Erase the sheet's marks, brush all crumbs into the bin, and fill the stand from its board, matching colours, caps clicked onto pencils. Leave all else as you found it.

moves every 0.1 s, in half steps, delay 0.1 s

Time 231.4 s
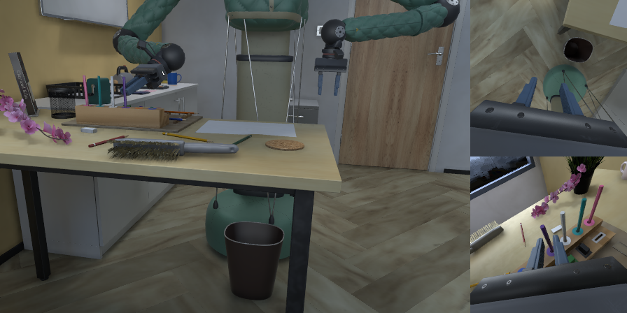C516 R419525518446548430422503563018e381485662 L588530580500600500402500518046e704450623

R523482549501500496497
R512484579500500482500e471484553
R487490598502502467500e448462578
R473502605503506451500e441450591
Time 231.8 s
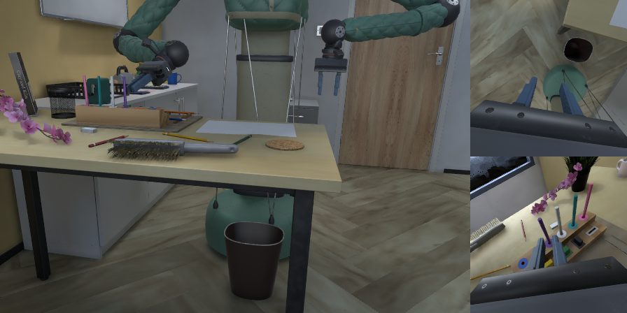C516 R422523529450552431423509563015e376482673 L588530580500600500402500518046e704450623

R476512599506508442500e445446590
R492520583509512438500e460454571
R511522566511514437500e473466553
R527522552515516438500e486480534
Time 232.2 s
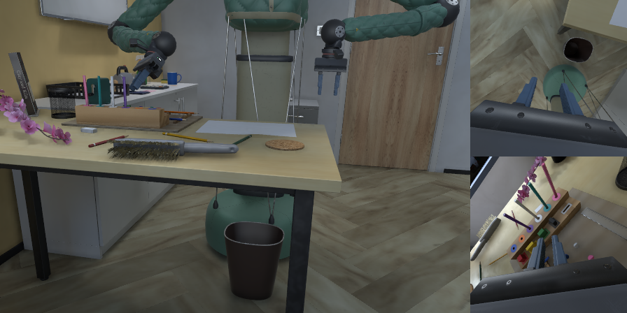C516 R419526547471571436436535568015e367472689 L588530581500600500402500518046e704450623

R536524546519518439500e492490525
R542522541521520439500e498494516
R544522539524522442500e502500509
R546524538528522443500
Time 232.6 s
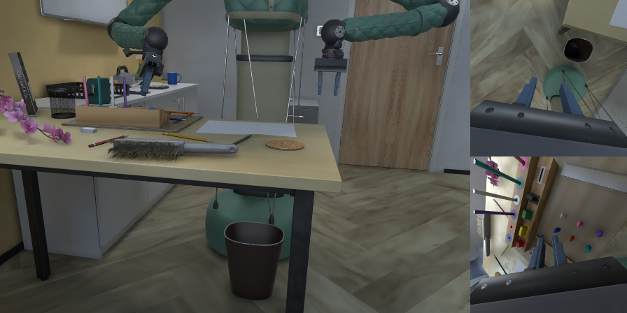C516 R427531556498586449465547581015e366470694 L588530580500600500402500518046e703450623

R549522536532522446500 L500498502
R551522535535522447500
R551520535537524449500
R551520535540524452500
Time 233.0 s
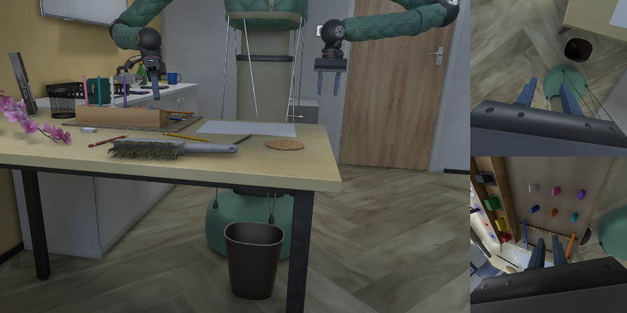C516 R437536563525591467496535594015e369474694 L588530580500600500402500518046e703450623

R549518535541522456500
R542514531539518464500
R531512524531514473500
R517504514518508484500
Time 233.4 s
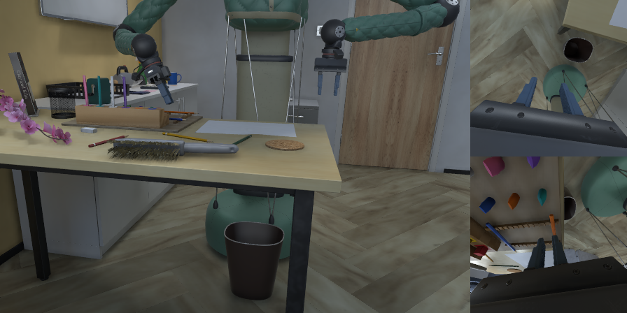C516 R445540569545588485515509598015e372478693 L588530580500600500402500518046e703450623

hold
hold
R500498502
hold
hold
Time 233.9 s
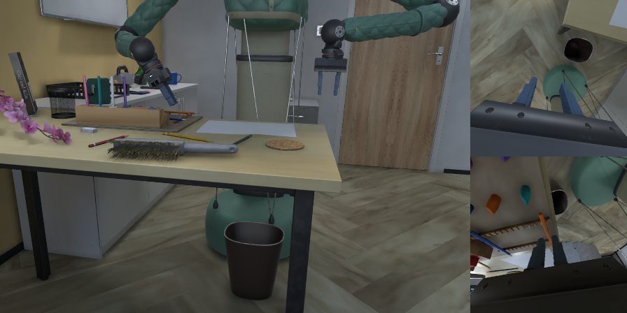C516 R448541571551585490519500598015e374479693 L588530580500600500402500518046e703450623

hold
R502498500
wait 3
R500516500
R502532499
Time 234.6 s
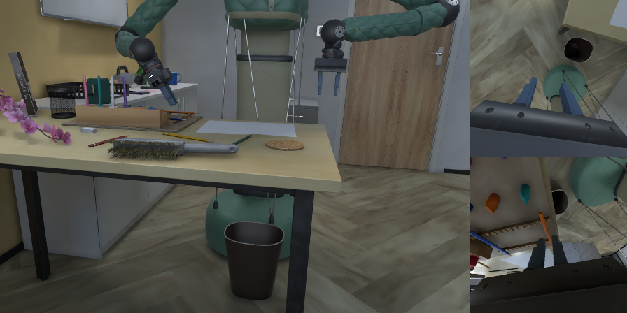C516 R448541570551585490519500598015e374480692 L588530580500600500402500518046e703450623

R502538499
R502528500
R500516502
hold
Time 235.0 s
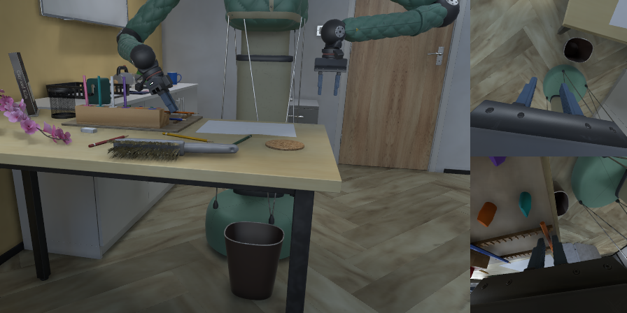C516 R448548570551585490519500598015e377482692 L588530580500600500402500518046e703450623

R500498502
R500498502500500500485
hold
hold
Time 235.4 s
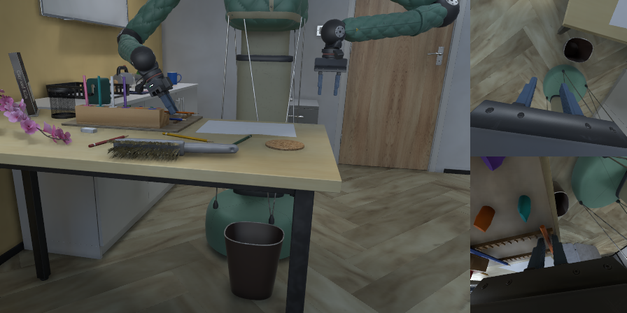C516 R448549570551585490519500598006e377482692 L588530580500600500402500518046e703450623

hold
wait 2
R500470500
R499444494495498505500
R492430475482492516500
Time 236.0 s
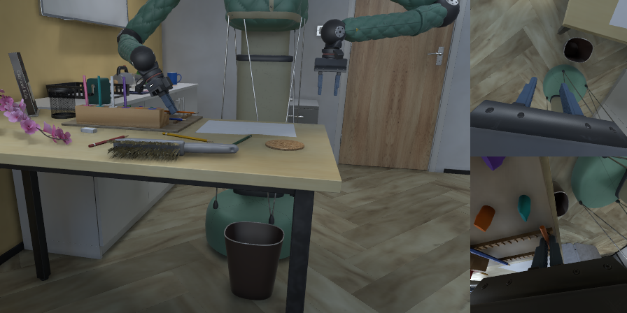C516 R448545570551586490519500598006e375481692 L588530580500600500402500518046e703450623

R486430455466484529500
R483436444460478538500
R482442440459476544500
R482448438462476546500
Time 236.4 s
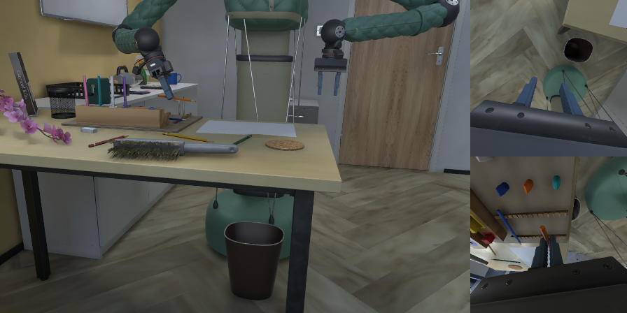C516 R445532560534591475504525597006e371477686 L588530580500600500402500518046e703450623

R480450438464476549500e492494449
R480454440467476552500e495496445
R479456441471476553500
R481458442475478554500
